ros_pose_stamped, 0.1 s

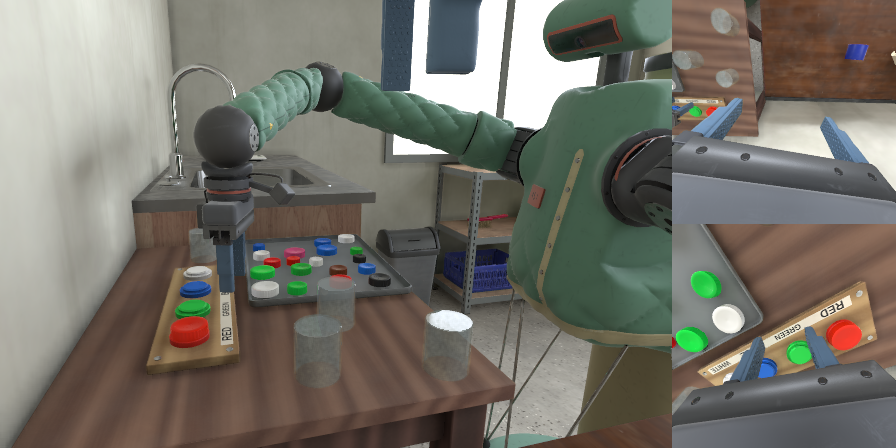R 738 164 69, 0 0 -100, 9 100 0, 57. L 558 521 334, 0 0 -100, 0 100 0, 110. Camera 622 775 301, -7 -97 -24, -100 6 1
right_pose: {position: {x: 0.7377, y: 0.1637, z: 0.0685}, orientation: {x: 0.046, y: 0.999, z: 0.001, w: 0.002}}
right_gripper: {position: 0.0568}
left_pose: {position: {x: 0.5583, y: 0.5213, z: 0.3342}, orientation: {x: 0.000, y: -1.000, z: 0.001, w: 0.001}}
left_gripper: {position: 0.1100}

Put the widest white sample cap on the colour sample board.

right_pose: {position: {x: 0.7156, y: 0.1167, z: 0.0600}, orientation: {x: 0.047, y: 0.999, z: -0.001, w: -0.001}}
left_pose: {position: {x: 0.5583, y: 0.5218, z: 0.3342}, orientation: {x: 0.000, y: -1.000, z: 0.000, w: 0.001}}
